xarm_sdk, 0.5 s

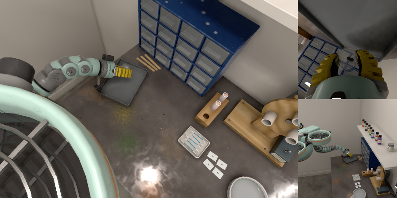R 599 -328 54, 26 -77 -59, 59 61 -53, 41. Camera 171 -402 699, 42 -4 -91, -1 -100 4
arm.set_servo_cartesian([599.2, -327.8, 53.7, -137.6, 37.6, 164.9])
arm.set_gripper_position(397)

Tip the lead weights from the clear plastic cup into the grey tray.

arm.set_servo_cartesian([598.9, -327.2, 48.5, -153.0, 49.3, 142.7])
arm.set_gripper_position(346)
